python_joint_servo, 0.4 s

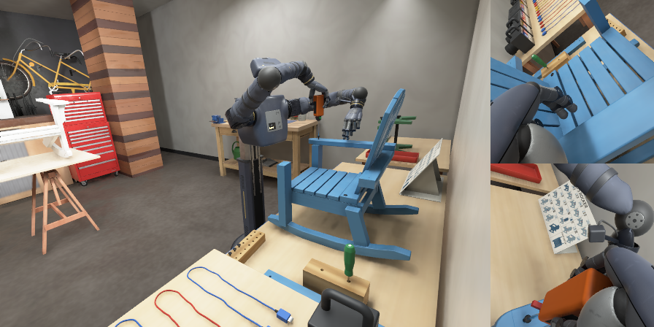R joints 121 10 -75 111 96 -73 53, 321 131 543, 1 0 -100, 55 84 0, 37, tips 18 20 124, 20 71 125, 4 73 125, -13 65 122, -28 67 109. L joints 102 57 -93 107 117 -62 -32, 480 162 397, 0 0 -100, -21 98 0, 74, tips 15 -2 125, 24 -91 126, 7 -91 126, -10 -40 65, -21 -39 60. Torso joints 721. Base. Camera 1070 -1007 664, -74 60 -30, 65 76 -7
right.servo_j([2.107, 0.172, -1.308, 1.936, 1.681, -1.275, 0.925])
right.gripper.move(0.037)
right.move_thumb(0.018, 0.020, 0.124)
right.move_index(0.020, 0.071, 0.125)
right.move_middle(0.004, 0.073, 0.125)
right.move_ring(-0.013, 0.065, 0.122)
right.move_little(-0.028, 0.067, 0.109)
left.servo_j([1.787, 1.002, -1.625, 1.876, 2.041, -1.091, -0.552])
left.gripper.move(0.074)
left.move_thumb(0.015, -0.002, 0.125)
left.move_index(0.024, -0.091, 0.126)
left.move_middle(0.007, -0.091, 0.126)
left.move_ring(-0.010, -0.040, 0.065)
left.move_little(-0.021, -0.039, 0.060)
torso.move(0.721)
base.move(0.000, 0.000, 0.000)

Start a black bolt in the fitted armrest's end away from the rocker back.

right.servo_j([2.113, 0.173, -1.295, 1.908, 1.699, -1.290, 0.898])
right.gripper.move(0.022)
right.move_thumb(0.018, 0.052, 0.114)
right.move_index(0.020, 0.053, 0.120)
right.move_middle(0.005, 0.059, 0.120)
right.move_ring(-0.013, 0.064, 0.122)
right.move_little(-0.027, 0.067, 0.109)
left.servo_j([1.787, 1.003, -1.625, 1.878, 2.040, -1.090, -0.551])
left.move_little(-0.021, -0.039, 0.059)
